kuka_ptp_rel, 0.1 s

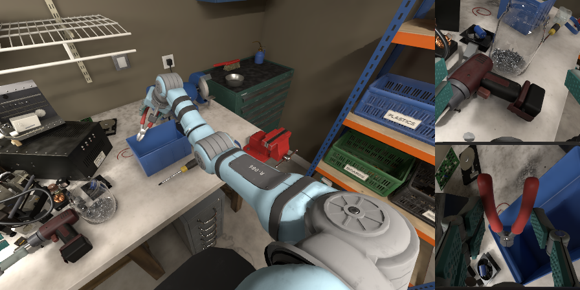R joints 66 6 51 12 -74 42, 703 -232 242, 70 11 -71, -47 -68 -57, 54. L joints 36 30 51 96 -82 -68, 535 247 133, 43 -85 -29, -81 -51 30, 120. Torso joints 443. Camera 84 -52 629, 56 -46 -69, -64 -77 0

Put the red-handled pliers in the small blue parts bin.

R: PTP_REL {A1 -1.44, A2 -0.17, A3 -0.93, A4 -0.22, A5 2.25, A6 -0.12}
R: GRIP(37.8)
L: PTP_REL {A1 0.08, A2 0.01, A3 -0.21, A4 0.02, A5 -0.06, A6 -0.12}
